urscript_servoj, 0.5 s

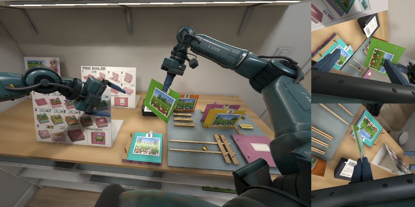R joints 100 49 -82 85 -63 96 17, 488 -215 281, -8 38 -92, -39 83 38, 2. L joints 109 40 -103 106 -71 40 79, 489 14 255, 25 -66 -71, 20 -68 71, 108. Torso joints 370. Base. Camera 111 -29 511, 75 -27 -61, -34 -94 0
servoj([1.7494, 0.8608, -1.4305, 1.4809, -1.1080, 1.6719, 0.2904]) # right
rq_move(252) # right
servoj([1.8980, 0.6940, -1.7975, 1.8516, -1.2362, 0.7066, 1.3836]) # left
rq_move(4) # left
set_torso([0.370])
set_base([0.000, 0.000, 0.0000])

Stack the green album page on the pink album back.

servoj([1.7263, 0.8448, -1.4074, 1.7043, -1.0473, 1.3565, 0.9048]) # right
rq_move(255) # right
servoj([1.7222, 0.6097, -1.6515, 1.7090, -1.0979, 0.6365, 1.0225]) # left
set_base([0.000, 0.000, -0.0003])
